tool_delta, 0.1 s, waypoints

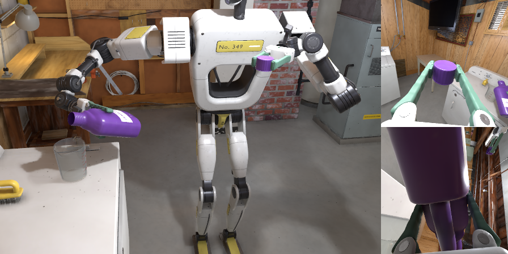R -337 636 1232, 80 11 -59, 31 -92 25, 98. L 256 336 1116, -56 0 -83, -83 1 56, 53. Camera 837, 1 46 89, 100 -2 0

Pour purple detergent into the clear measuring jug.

R500504500500500503491 L500500499500500500491
